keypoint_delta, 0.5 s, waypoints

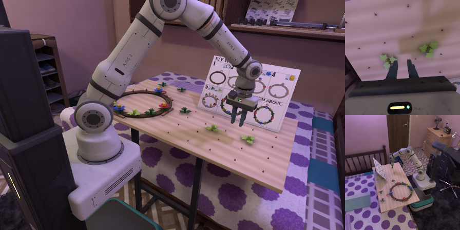R 288 408 720, 0 100 0, -76 0 65, 26. Base. Camera 506, 2 47 88, 100 -4 0

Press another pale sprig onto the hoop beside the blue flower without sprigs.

R554509476494499493508500506 B500500500
